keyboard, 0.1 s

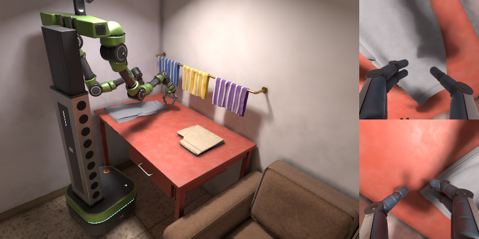R -52 868 1928, -4 100 -2, -100 -4 -4, 44, tips 0 -31 145, 12 30 146, -12 30 146. L -313 847 1989, 0 100 -1, 13 1 99, 44, tips 0 31 146, 12 -30 147, -12 -30 147. Base. Camera 1747, 2 47 88, 100 -4 0

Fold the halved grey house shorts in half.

R> a1 f3 w4 q3 L> d10 f2 w8 e2
